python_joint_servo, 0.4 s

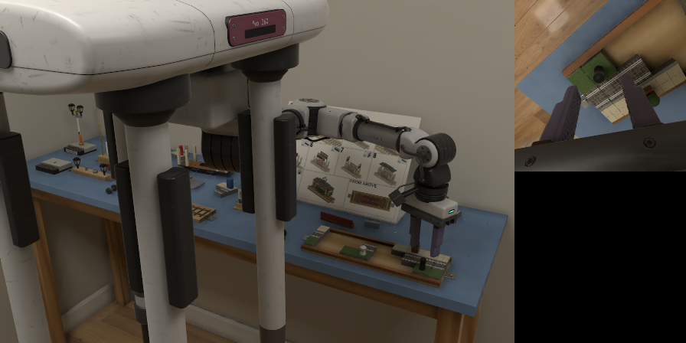R joints -8 85 93 121 -83 -91 92, 489 -332 79, 1 0 -100, 43 90 0, 45. Torso joints 677. Base. Camera -561 -545 655, 79 49 -36, 52 -86 -2
arm.servo_j([-0.135, 1.475, 1.616, 2.116, -1.456, -1.582, 1.606])
arm.gripper.move(0.045)
torso.move(0.677)
base.move(0.000, 0.000, 0.000)

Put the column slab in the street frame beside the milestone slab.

arm.servo_j([-0.167, 1.509, 1.537, 2.034, -1.521, -1.633, 1.141])
torso.move(0.683)
